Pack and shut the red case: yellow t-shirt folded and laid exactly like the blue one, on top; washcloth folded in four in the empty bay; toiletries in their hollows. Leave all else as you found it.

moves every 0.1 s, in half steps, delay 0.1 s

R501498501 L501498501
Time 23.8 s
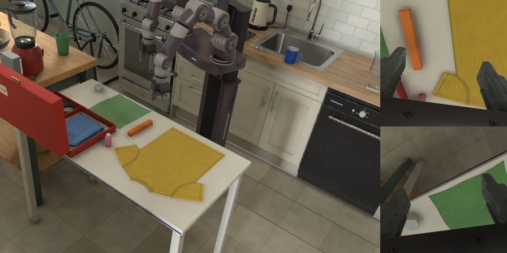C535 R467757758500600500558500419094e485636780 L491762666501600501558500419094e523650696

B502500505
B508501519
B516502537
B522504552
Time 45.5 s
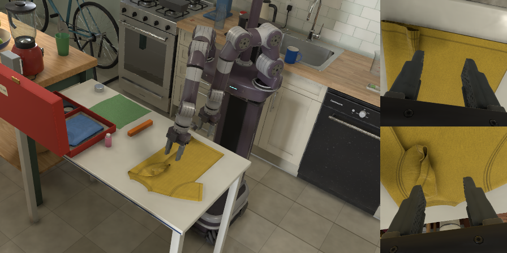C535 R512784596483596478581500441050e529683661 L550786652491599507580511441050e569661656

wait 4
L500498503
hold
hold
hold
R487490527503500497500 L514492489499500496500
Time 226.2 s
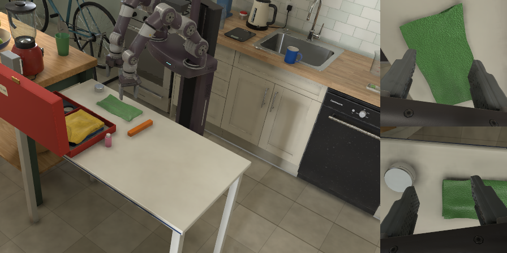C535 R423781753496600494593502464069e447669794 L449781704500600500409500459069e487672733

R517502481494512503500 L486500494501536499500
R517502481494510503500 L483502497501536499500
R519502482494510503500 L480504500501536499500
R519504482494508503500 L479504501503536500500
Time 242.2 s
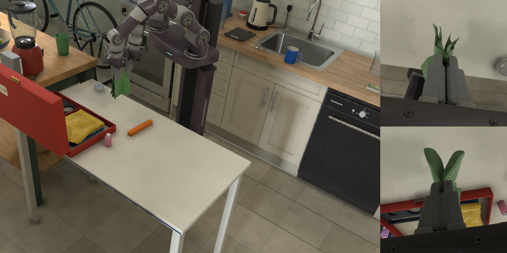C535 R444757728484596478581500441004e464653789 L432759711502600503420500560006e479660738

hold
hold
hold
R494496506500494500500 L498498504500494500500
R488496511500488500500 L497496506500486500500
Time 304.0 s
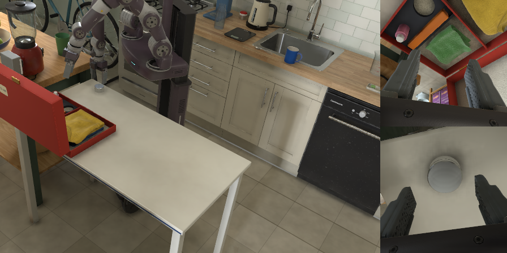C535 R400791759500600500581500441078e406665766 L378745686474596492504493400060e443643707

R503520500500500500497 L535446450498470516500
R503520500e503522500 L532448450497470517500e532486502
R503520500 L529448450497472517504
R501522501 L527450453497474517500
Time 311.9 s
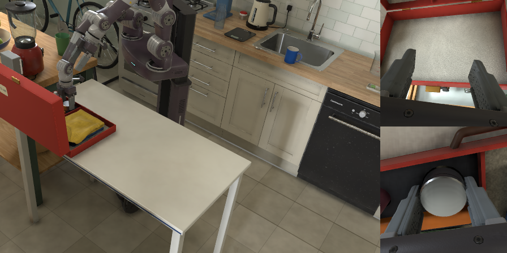C535 R371800698500600500581500441054e398694740 L393717658452582468555500417071e470634710

R503510503
R501510501501500501500
R500508503
R501498501500500500500
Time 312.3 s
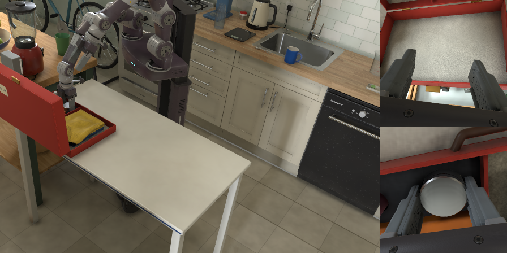C535 R371802698500600500581500441054e398696740 L393717658452582468555500417071e470634710

hold
hold
hold
hold
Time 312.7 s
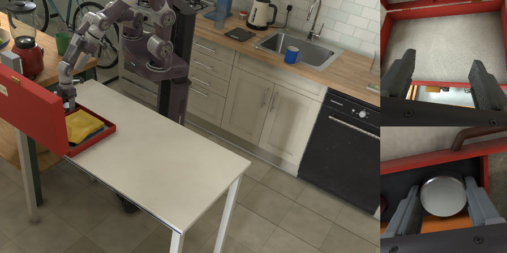C535 R371802698500600500581500441054e398696740 L392718658452582468555500417071e470634710

hold
R500498503500500500510
R500498503500502500507
hold
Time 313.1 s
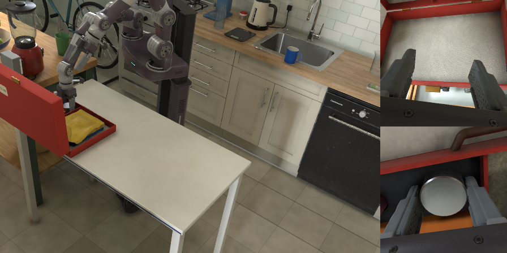C535 R371802698500600500581500441064e398696740 L393717658452582468555500417071e470634710

hold
hold
R501496501
hold
hold
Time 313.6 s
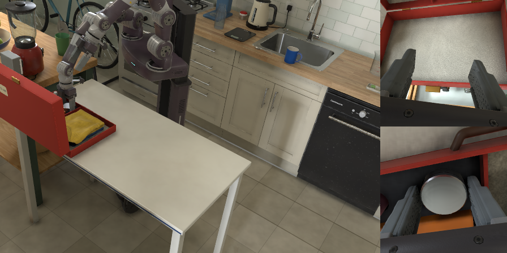C535 R371802698500600500580500440061e398696740 L393717658452582468555500417071e470634710

hold
R501476504
R501454504500498500503
R501442501
R501446501
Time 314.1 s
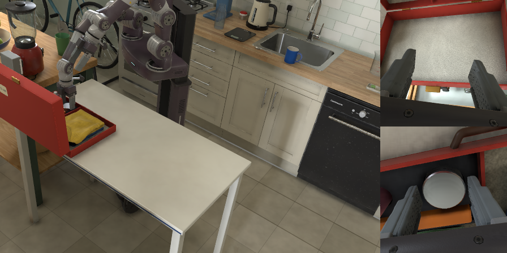C535 R371797698500600500581500441062e399692740 L392717658452582468555500417071e470634710

R501466501
R500488503500500500500
hold
hold
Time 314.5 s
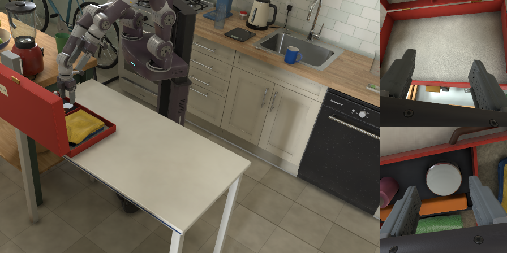C535 R371790698500600500581500441064e399687741 L393717658452582468555500417071e470634710

hold
hold
R503490506500500500503 L497496494494508497500
R504482510500500500505 L490496484487518493500
R505480514 L486496480483522491500
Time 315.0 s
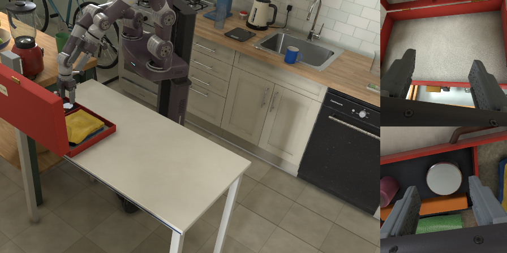C535 R371789698500600500581500441067e400686742 L392717657452582468554498416071e470634710

R505478517 L485496478483522491503
R507478521 L485494478480524491500
R511478526500500500505 L485494476480526491500
R513478531 L484496474482526490500
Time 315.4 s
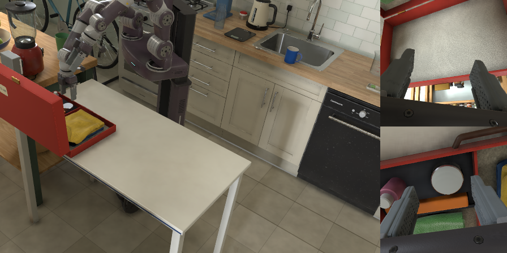C535 R372785701500600500581500441069e400681744 L389717652452581466538484409074e466635707

R513478534500500500503 L482496473480526488500
R515480539 L482496473479526490500
R515482541501502499503 L482496473479526490500
R517484544 L481496471479526490500
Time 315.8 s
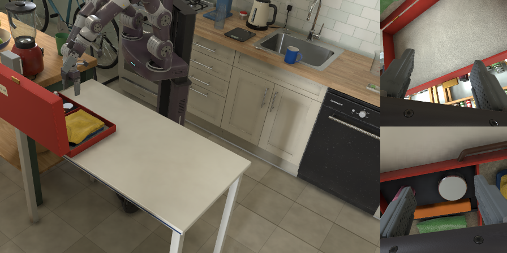C535 R375781708499600500581500441077e402673748 L385717646452580465517469406074e462637703

R519486546500500500503 L482496470479524490500
R521488549 L482498470480524488500
R523490553 L481498471480524488500
R524492560 L479498470480524491500
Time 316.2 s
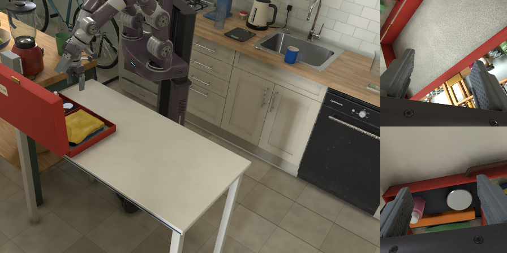C535 R378778717499600499581500441083e404667753 L380717639452579462496455411074e458640699

R527492566501500499505 L481498471480522491500
R531492570 L481500471482520490500
R534494573 L482500473482520490500
R532494574 L484500471483520491500
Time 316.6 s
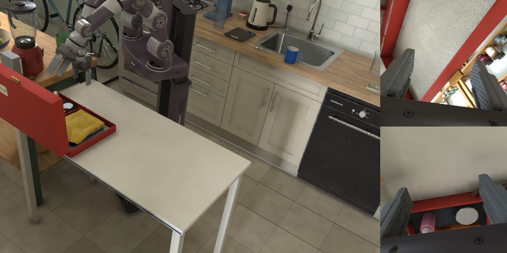C535 R384777730500600500581500441088e406660760 L376717632451578460478445420074e454643695

R532494574500500500504 L484500474485518493500
R534496573 L485502476486516491500
R534498573 L485502478487516493500
R531498570 L486500480487514493500
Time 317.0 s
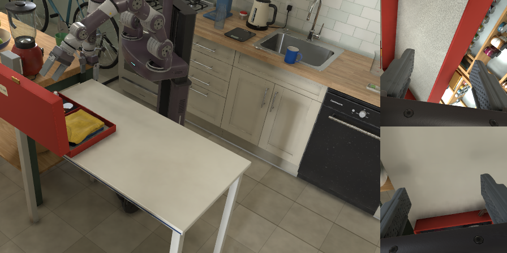C535 R391776746499600499581500441092e409655767 L372718626451577459463439430074e450646691

R527498563 L488500481489512494500
R519498540 L493500490
L500498497497502500500
hold
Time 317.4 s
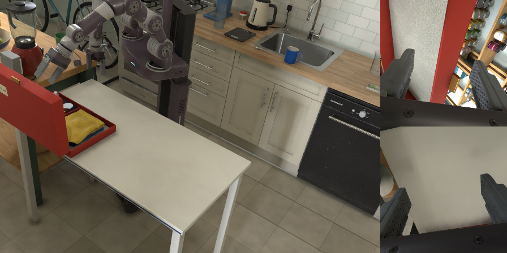C535 R396776758500600499581500441092e411652773 L369718622451576458454436438074e447648689

hold
hold
hold
L493504493
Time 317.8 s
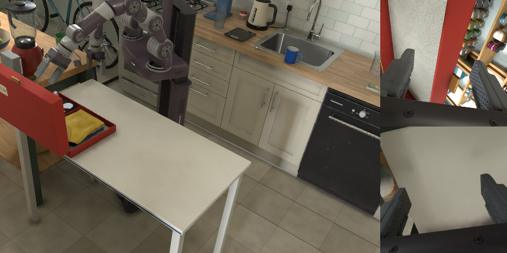C535 R396776758500600500581500441092e411652773 L369718622450576458454436438074e448648689

L486512483500500500495
L482520476
L482524476500498500496
L482528476
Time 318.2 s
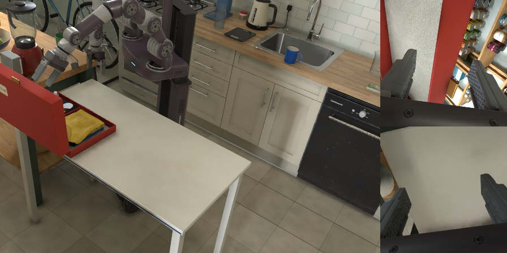C535 R396776758500600500581500441092e411652773 L367721619451576458454436438069e445652686

L482528476499500501496
L484528477
L486528480499500499496
L488526481
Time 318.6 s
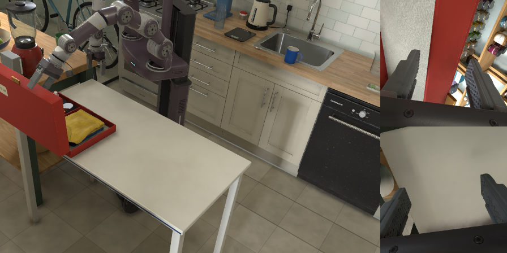C535 R396776758500600500581500441092e411652773 L363728613451576457455436438061e440658681

L489522486
L493514493499498501500
hold
hold
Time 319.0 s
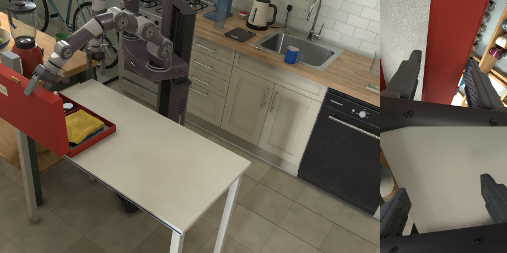C535 R396776758500600500581500441092e411652773 L360733609452576457455436438057e437664678

hold
hold
hold
L503496503
L506496506
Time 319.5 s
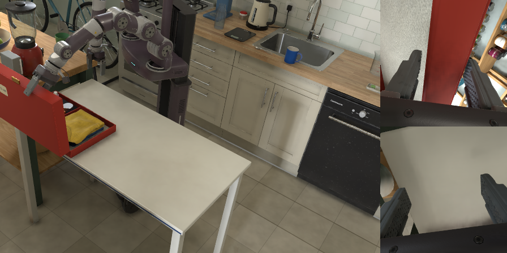C535 R396776758500600500581500441092e411652773 L360733609452576457455436438057e437664678

L508496509
L508496512500502500500
L508496512
L507494510
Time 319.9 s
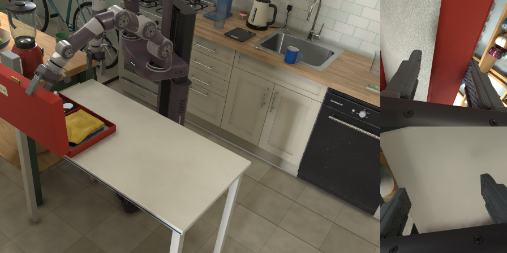C535 R396776758500600500581500441092e411652773 L361732611451576457455436438057e438662679

L508496512
L510496513
L510498513499500501500
L508498512
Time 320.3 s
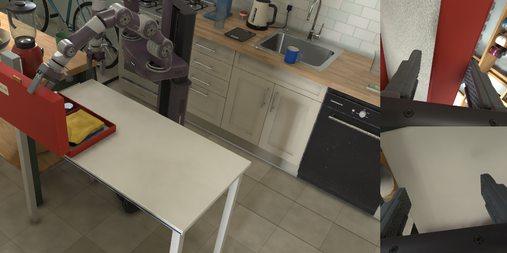C535 R396776758500600500581500441092e411652773 L363732613451576457455435439057e439660680

L508498512500502500497
L508498512
L510500513
L510500513
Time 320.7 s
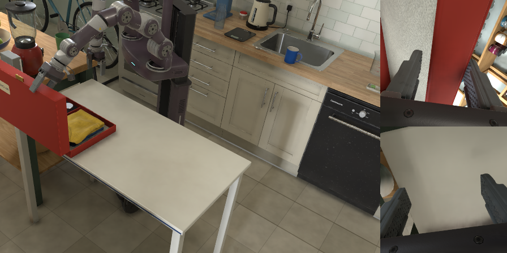C535 R396776758500600500581500441092e411652773 L364731615450575457455435439055e440658681

L508500512
L508500512501500501500
L508500512
L508500512500500500503
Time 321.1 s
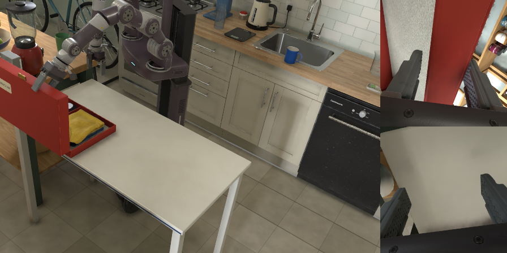C535 R396776758500600500581500441092e411652773 L366731617449574457456434439055e442656683

L508500512
L507496510
L507498510
hold
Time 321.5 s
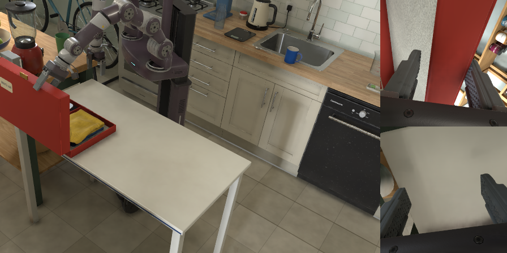C535 R396776758500600500581500441092e411652773 L367731619449575457455434439058e443655684

L504498504
hold
L501498501
hold
L505498509
L514498520
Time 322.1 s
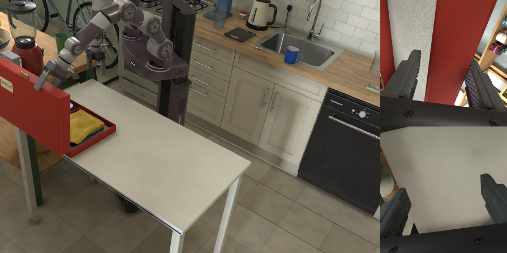C535 R396776758500600500581500441092e411652773 L367731619449575457455434439058e443654684

L519498526
L521500527499502501500
L519500529500502503503
L521500530
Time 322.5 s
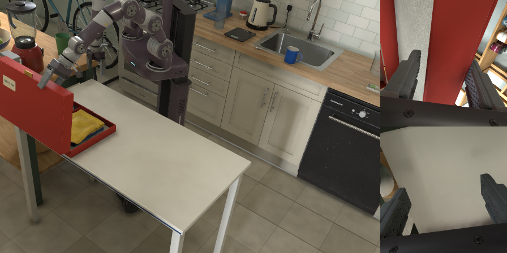C535 R396776758500600500581500441092e411652773 L370731623449574457455434440058e446651687

L522500532
L522500532500502500500
L523502533499502501500
L523504533
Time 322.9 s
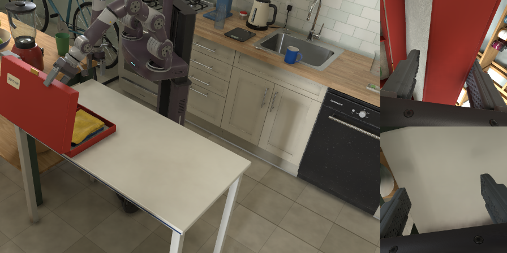C535 R396776758500600500581500441092e411652773 L375731630448573457456433440061e449648691

Re499500499 L525506535500500503500e519496520
L525506535500502503503
L525506535
L523508536
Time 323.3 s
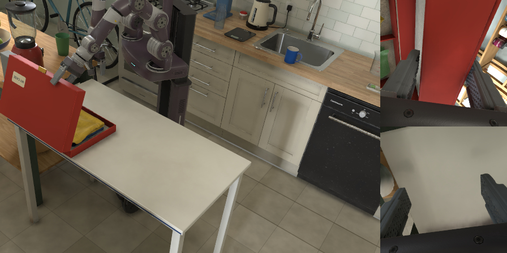C535 R396776758500600500581500441092e410652773 L380733636446572457457432441063e453646695

L525512537501502501500
L525512537500502503500
L525514537500502503500
L525514537
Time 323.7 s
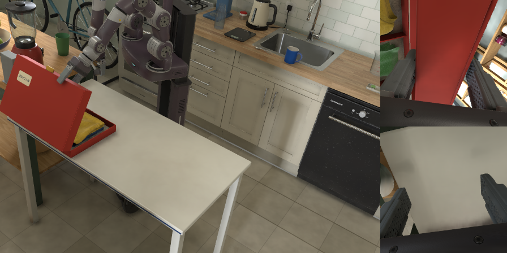C535 R396776758500600500581500441092e410652773 L385735644444571458457432441064e456645699

L525516532499500501500
L522514529500502503500
L521516530
L522516532500502503500
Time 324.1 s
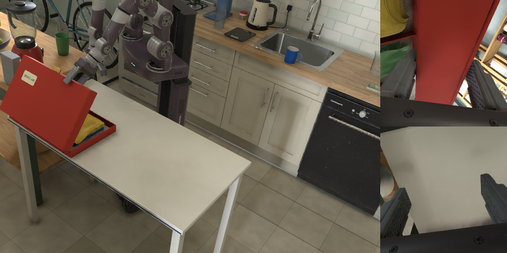C535 R396776758500600500581500441092e410652773 L390739650443570458458430442064e459644701

L523520533500502503500
L522522534500504503500
L522524532500504503503
L521526530500502503500
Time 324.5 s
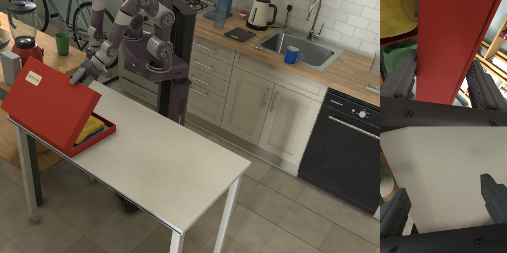C535 R396776758500600500581500441092e410652773 L394743657441569459458430443064e459645702

L519526529498502504500
L518528527498502504500
L518530524498502504500
L516530523498502504500
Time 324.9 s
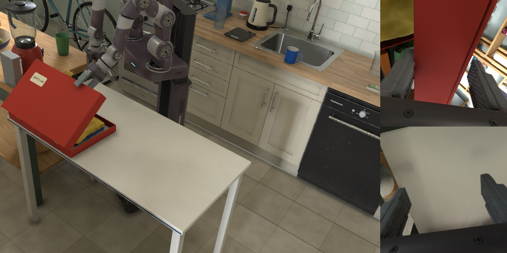C535 R396776758500600500581500441092e410652773 L398749663438567459459428444067e458647702

L515528522497502503503
L515528522497502503500
L514528520498504504505
L512526519
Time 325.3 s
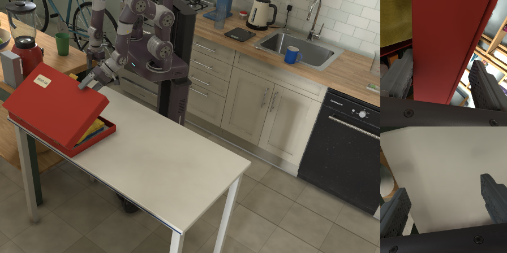C535 R396776758500600500581500441092e410652773 L401756667436565459460426446071e454652701

L512526516500502503500
L512526516497502503500
L511526514497502503500
L510524513
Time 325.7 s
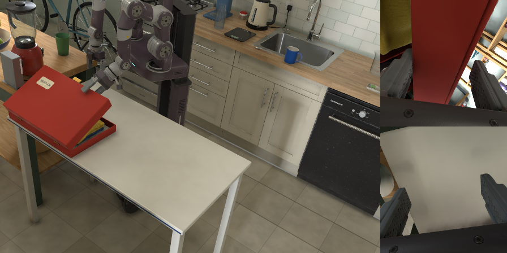C535 R396776758500600500581500441092e410652773 L404762671433563460461424447073e450657699

L507520510500502503503
L504512507
hold
hold
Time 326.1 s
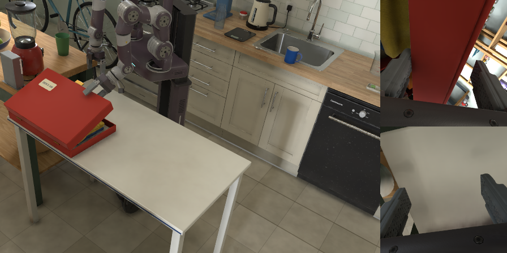C535 R396776758500600500581500441092e410652773 L405767673432561460462424448076e447662697

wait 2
L504506504
L505516509500500500505
L507522510
L507524510501500499503
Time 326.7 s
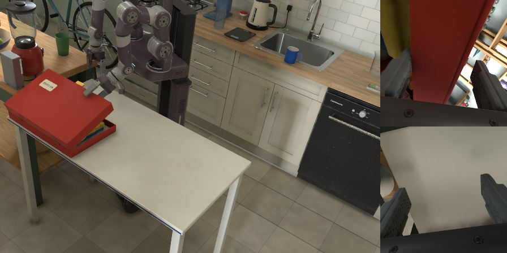C535 R396776758500600500581500441092e410652773 L406768673432561460462424448081e446664697

L507526510
L505528509501500499504
L507530507503500497500
L506530506503498497500
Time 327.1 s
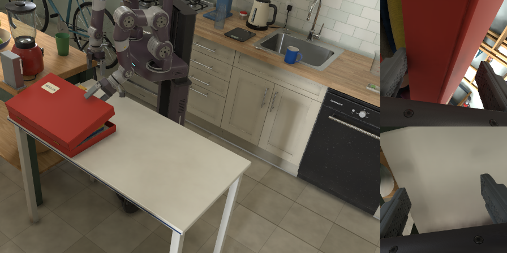C535 R396776758500600500581500441092e410652773 L407775675432562461461424447089e443669696

L506528506503498497500
L504526504503500497505
L503524503503500497500
L503520503503500497500
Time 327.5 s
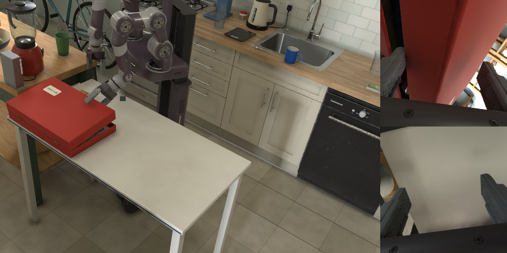C535 R396776758500600500581500441092e410652773 L407781676434564462460426445094e440675695

L503512503
hold
L503498500
hold
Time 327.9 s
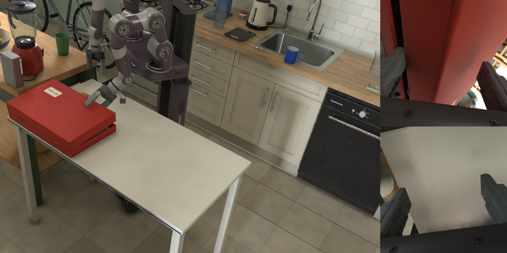C535 R396776758500600500581500441092e410652773 L408784676435566463459428444094e439678694

hold
L501500501
L501502501
L503502503501500499500
L504504502
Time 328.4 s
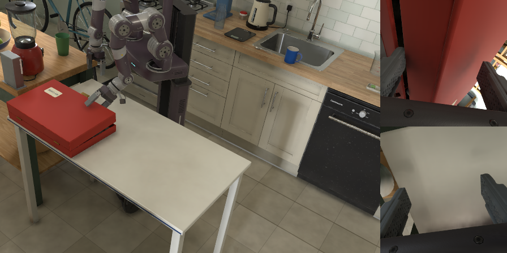C535 R396776758500600500581500441092e410652773 L408785676435566463459428444094e438678694

L504504502
L503504503
L501504501
L501504501
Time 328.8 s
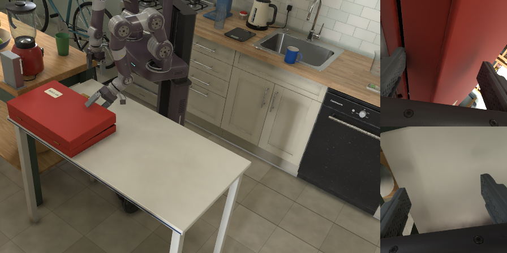C535 R396776758500600500581500441092e410652773 L408786677435567463459428444094e438679694

L501498501
hold
hold
hold
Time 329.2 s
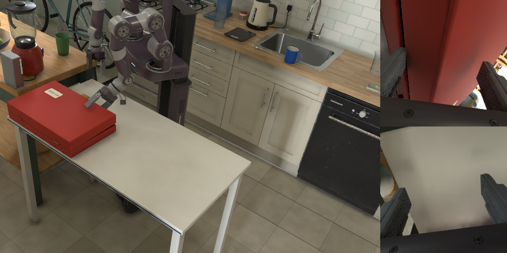C535 R396776758500600500581500441092e410652773 L408787677435567463459429444094e438679694

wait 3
L501500501
L501500501499500501500
L501500504
L503502506
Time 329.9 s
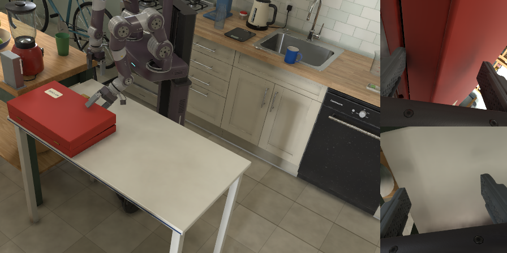C535 R396776758500600500581500441092e410652773 L408787677435566463459428444094e438680694

hold
L503502506
L503502506499502501500
L504502504
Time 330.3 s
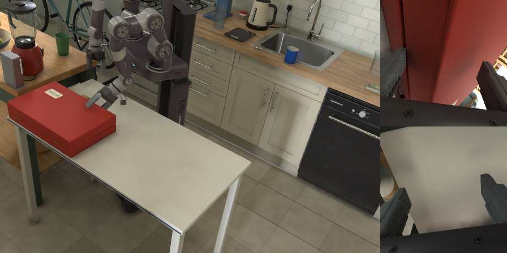C535 R396776758500600500581500441092e410652773 L409787677435566463459428444094e437681694

L504502504
hold
L503500503501500501500
L503500503
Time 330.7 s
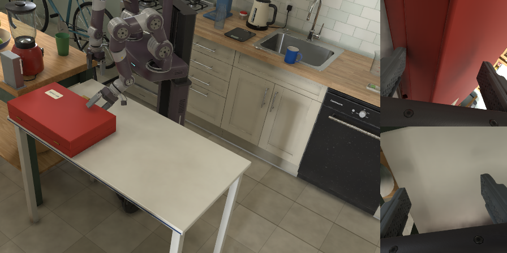C535 R396776758500600500581500441092e410652773 L409788678434566463459428445094e437682694

L504502504
hold
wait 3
L501500501
L503502503
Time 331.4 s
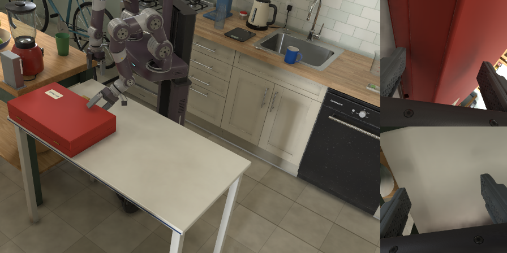C535 R396776758500600500581500441092e410652773 L409789679434566463459428444094e437683694

L501504504
L501506504
L503506503
L503506503
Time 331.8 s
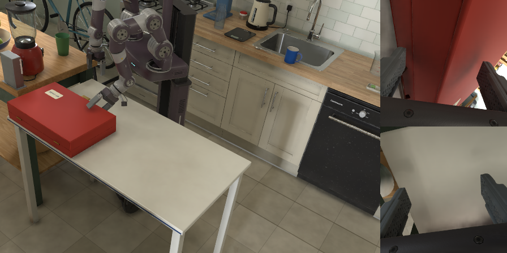C535 R396776758500600500581500441092e410652773 L409790679434565463459428444094e436684694

L503506503
L503506503
L503506500
L503506500
